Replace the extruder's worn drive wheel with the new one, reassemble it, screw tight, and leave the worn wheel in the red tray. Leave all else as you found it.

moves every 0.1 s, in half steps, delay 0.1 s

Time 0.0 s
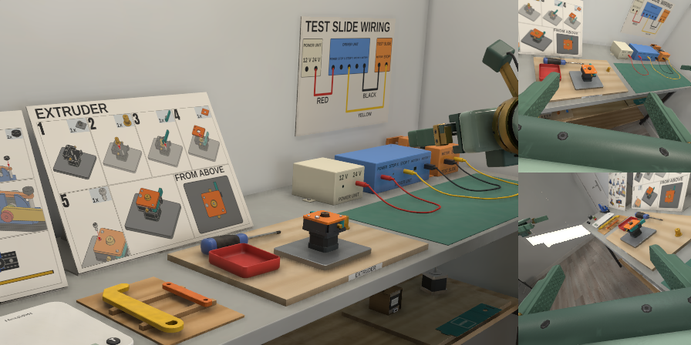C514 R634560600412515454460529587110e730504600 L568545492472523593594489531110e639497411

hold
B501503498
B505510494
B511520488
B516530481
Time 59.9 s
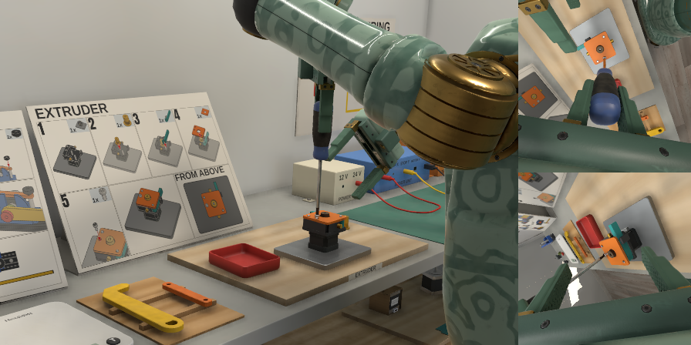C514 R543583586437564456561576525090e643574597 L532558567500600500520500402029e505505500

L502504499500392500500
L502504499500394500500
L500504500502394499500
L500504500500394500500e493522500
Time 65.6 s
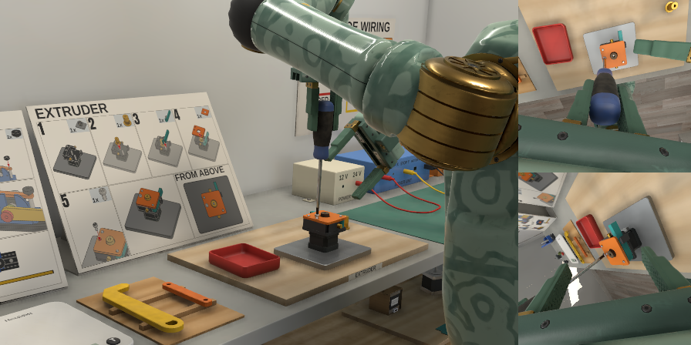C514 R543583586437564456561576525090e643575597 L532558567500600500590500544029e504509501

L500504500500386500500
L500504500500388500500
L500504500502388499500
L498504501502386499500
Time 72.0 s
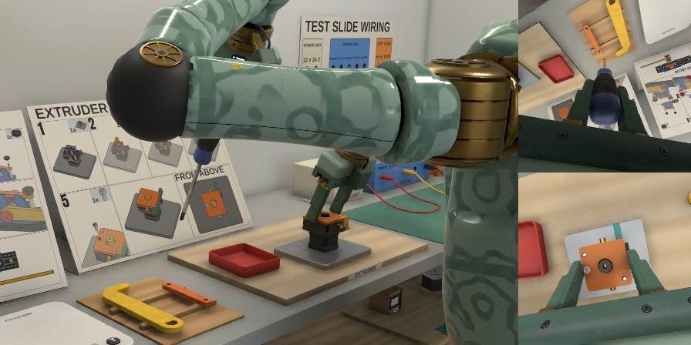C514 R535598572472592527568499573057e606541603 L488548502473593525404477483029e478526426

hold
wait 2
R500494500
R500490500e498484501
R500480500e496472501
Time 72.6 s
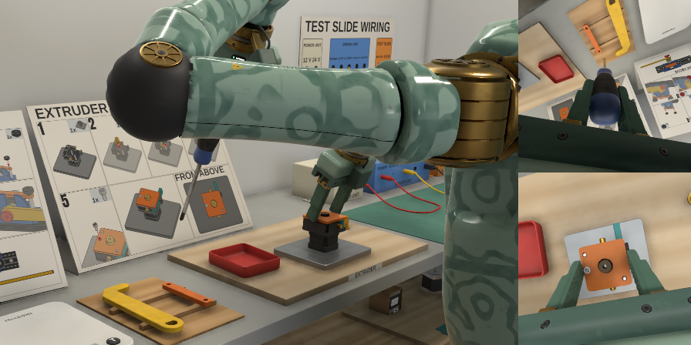C514 R535597572472592527568499573057e606541603 L488549502473593525404477483029e478526426

R502474499e500470503
R504464502501500502500
R511458505
R531466517
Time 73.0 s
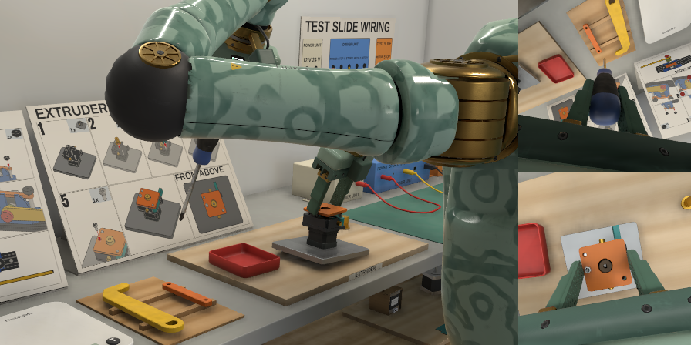C514 R535592573472592528568498574057e605536604 L488548502473593525404477483029e478526426

R554490535
R569504550
R574514553
R569534547 L502498499
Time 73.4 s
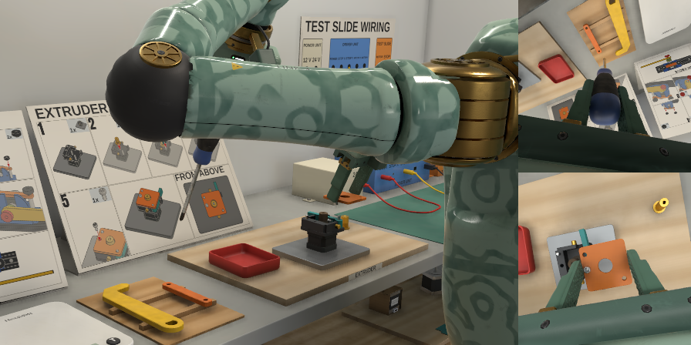C514 R546590581472592527568499574057e617534608 L488549502473593525404477483029e478526426

R560554541500500497500
R551570535
R545576532
R536570524
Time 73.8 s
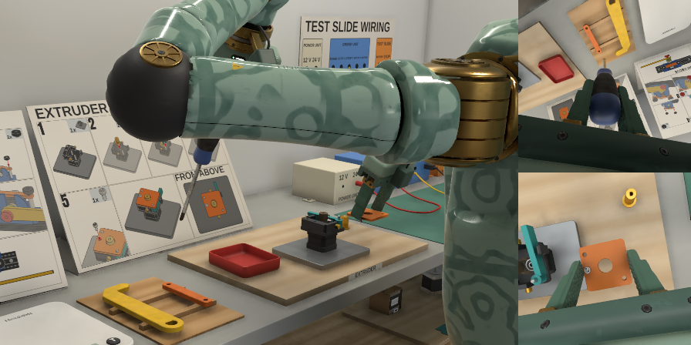C514 R558602589473592527568498574057e633539610 L488549502473593525404477483029e478526426

R526556516
R513538508
R505524504
R502514499499500498500
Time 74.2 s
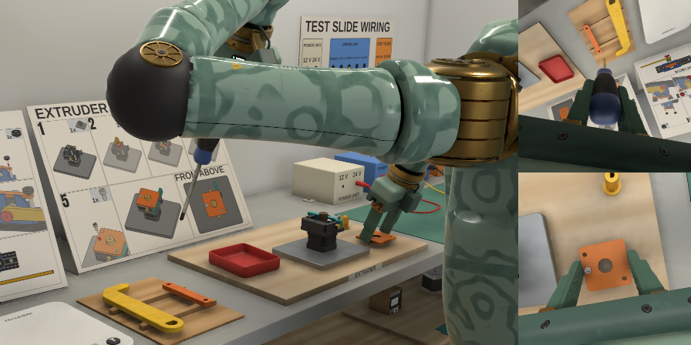C514 R562613593473592527568498574057e640545609 L488549502473593525404477483029e478526426

R500510500
hold
hold
hold
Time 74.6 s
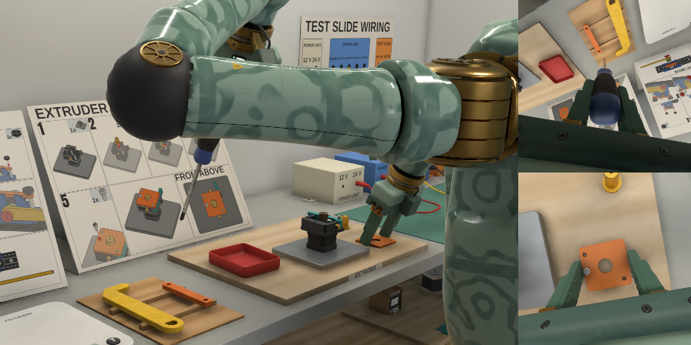C514 R562614593473593526568499574057e640546609 L488548502473593525404477483029e478526426

R502504499500500500511
hold
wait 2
R500498500
R500492500
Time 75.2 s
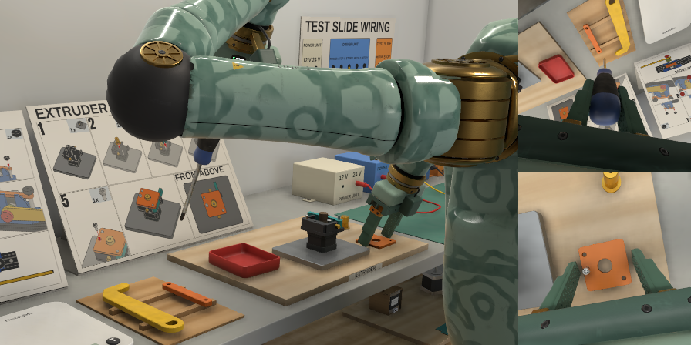C514 R562614593472592526568500574067e641546609 L488549502473593525404477483029e478526426

R496474498
R487454495
R470438489500502500468
R451428486
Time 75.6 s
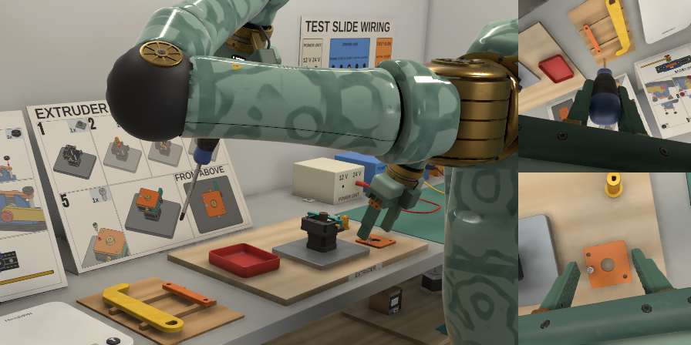C514 R561610592473593526568499574068e639544610 L488548502473593525404477483029e478526426

R436428481e428460502
R426436478
R420450476
R414470475
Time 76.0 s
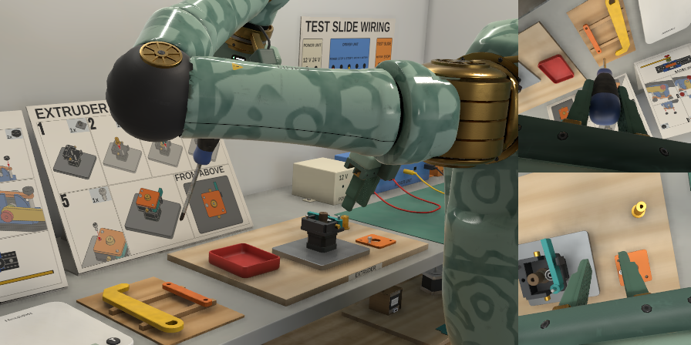C514 R549596589473593526568499573036e626537610 L488549502473593525404477483029e478526426

R425488477
R444496483501498502500
R469498490
R488498496
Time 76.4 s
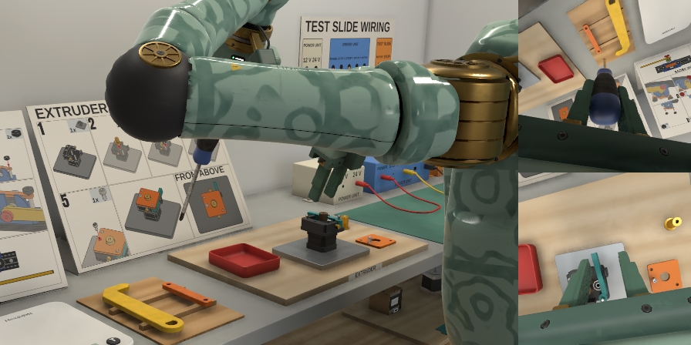C514 R533592584473593526568499573036e610535606 L487549502473593525404477483029e478526426

hold
hold
R499508498500498500480
R497516495498496501500
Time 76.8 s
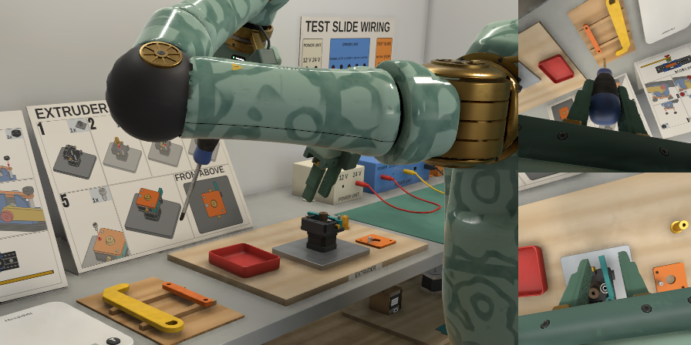C514 R531592584472592527568499574036e609535605 L488549502473593525404477483029e478526426

R494524495498494501500
R495526496498494501500
R498526497
R502522499
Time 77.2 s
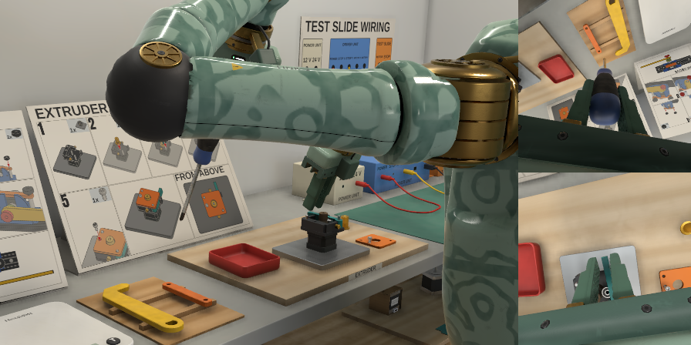C514 R530597583471593524565500576016e609538605 L488549502473593525404477483029e478526426

R502516499
R500512500
R500514500
R500514500499500498485
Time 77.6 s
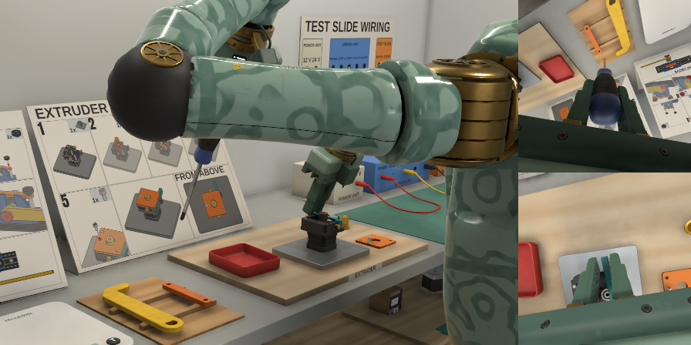C514 R530599582470592524565501576015e609540605 L488548502473593525404477483029e478526426

hold
R502512503500500497500
hold
hold
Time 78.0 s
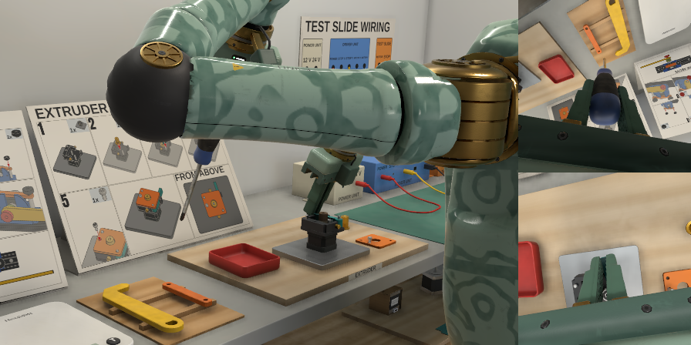C514 R530599582470592524564501577007e609540605 L488549502473593525404477483029e478527426

hold
R504508502
R504502502
R503490500
R503476500
R501464502
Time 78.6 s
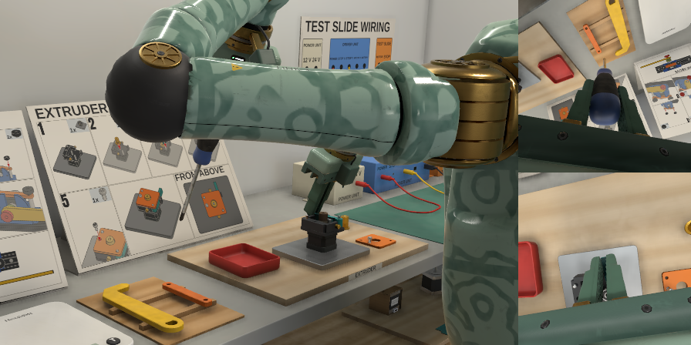C514 R530598583471593524565500576007e609540605 L488549502473593525404477483029e478527426

R502464506
R505476528
R509490552500502500500
R514512576500504500500
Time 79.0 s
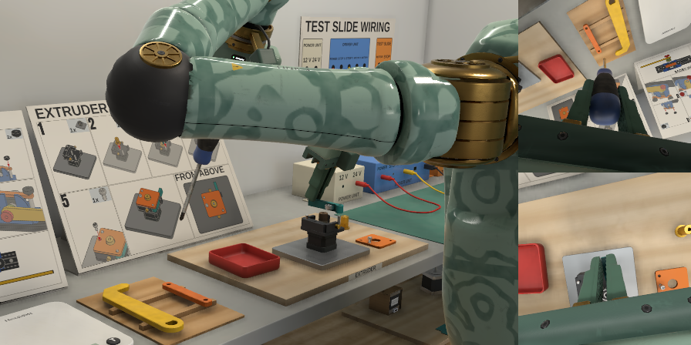C514 R531592585471593524564500576007e610536606 L488548502473593525404477483029e478526426

R516532589502504499500
R515554592502504499500
R514570583503504500500
R510570566503504500500
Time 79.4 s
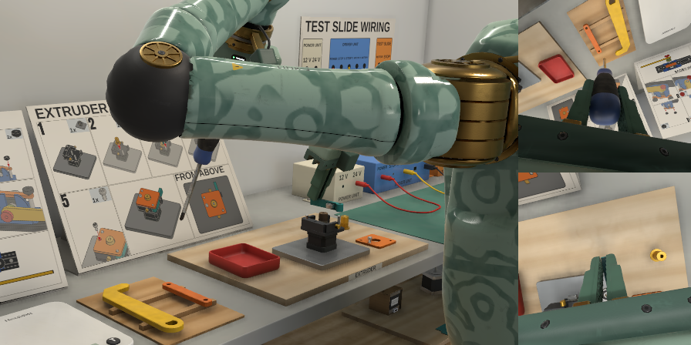C514 R533598602472593525566500575007e618539608 L488548502473593525404477483029e478526426

R508562550
R504546527
R502532510
R501518502
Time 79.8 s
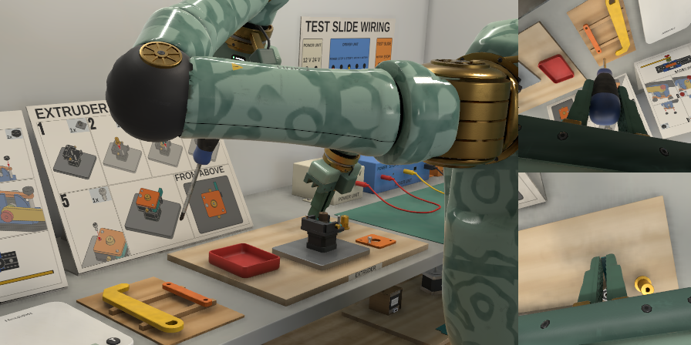C514 R535611613473593527568499574007e620546607 L488549502473593525404477483029e478526426

R502516499
hold
hold
R502516499499500498510
